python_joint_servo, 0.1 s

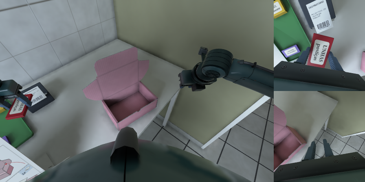R joints 55 58 -61 124 49 -86 60, 462 -237 1006, 46 -2 -89, 0 -100 2, 26. L joints 87 80 -98 102 84 -75 33, 423 445 978, 10 2 -99, 18 -98 0, 59. Torso joints 473. Base. Head -4 49. Camera 107 -5 1397, 65 -4 -76, -6 -100 0
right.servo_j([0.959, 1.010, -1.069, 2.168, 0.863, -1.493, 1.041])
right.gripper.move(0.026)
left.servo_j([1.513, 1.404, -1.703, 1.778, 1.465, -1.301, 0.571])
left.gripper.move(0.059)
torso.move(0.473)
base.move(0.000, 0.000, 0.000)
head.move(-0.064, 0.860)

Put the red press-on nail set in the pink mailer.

right.servo_j([0.960, 1.010, -1.068, 2.169, 0.865, -1.494, 1.040])
left.servo_j([1.553, 1.315, -1.706, 1.895, 1.447, -1.360, 0.828])
left.gripper.move(0.049)
head.move(-0.064, 0.858)
